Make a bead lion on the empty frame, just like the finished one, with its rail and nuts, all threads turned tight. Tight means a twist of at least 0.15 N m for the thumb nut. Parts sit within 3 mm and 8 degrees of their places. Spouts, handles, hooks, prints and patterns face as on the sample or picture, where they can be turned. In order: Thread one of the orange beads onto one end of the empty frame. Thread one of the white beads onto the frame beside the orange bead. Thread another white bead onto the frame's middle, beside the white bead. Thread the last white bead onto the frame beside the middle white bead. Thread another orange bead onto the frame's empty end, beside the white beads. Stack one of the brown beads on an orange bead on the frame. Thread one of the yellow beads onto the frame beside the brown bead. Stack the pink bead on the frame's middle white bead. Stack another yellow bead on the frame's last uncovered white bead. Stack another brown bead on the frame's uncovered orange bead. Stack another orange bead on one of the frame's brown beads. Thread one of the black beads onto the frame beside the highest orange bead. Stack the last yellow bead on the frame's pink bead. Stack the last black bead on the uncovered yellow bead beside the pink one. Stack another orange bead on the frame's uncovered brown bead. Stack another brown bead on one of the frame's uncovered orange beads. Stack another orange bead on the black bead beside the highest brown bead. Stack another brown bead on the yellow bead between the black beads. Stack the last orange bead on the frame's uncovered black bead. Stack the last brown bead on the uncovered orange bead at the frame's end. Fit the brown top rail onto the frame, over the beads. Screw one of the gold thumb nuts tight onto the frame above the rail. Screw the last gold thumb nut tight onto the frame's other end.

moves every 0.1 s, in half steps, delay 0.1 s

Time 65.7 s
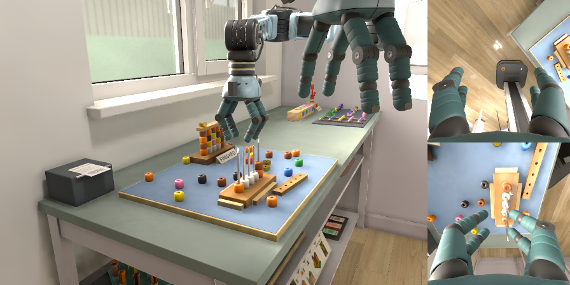C515 R516545436497600495585500447033t519475631i519525631m481525631r481475631e551481508 L543512347500600500476500597112t519566631i519434631m481434631r481566631e602469301

R395552460484500510500
R398566462484500512500
R400572461484500512500
R404572462484500512500
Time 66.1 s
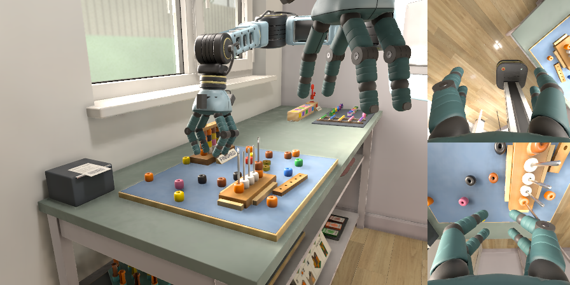C515 R498554428493599486585499447033t519475631i519525631m481525631r481475631e546485499 L543512347500600500477500597112t519566631i519434631m481434631r481566631e602469301

R413566464486500512500
R427554471488500511500
R445542479492500508500
R464528486494502508500
